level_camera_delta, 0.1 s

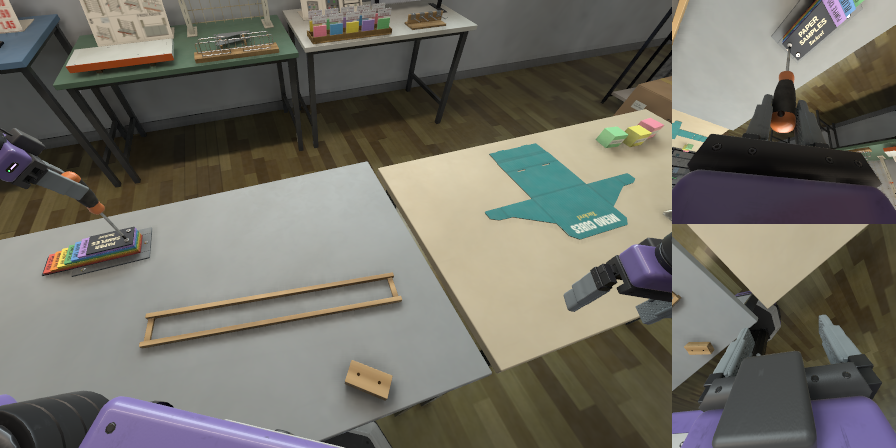R 416 430 180, 0 100 0, 98 0 -19, 94. L -503 399 407, 23 93 30, -79 0 61, 33. Base. Camera 1449, 0 79 62, 100 0 0

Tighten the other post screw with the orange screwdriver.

R500500500 L499504499500500500467 B500500500
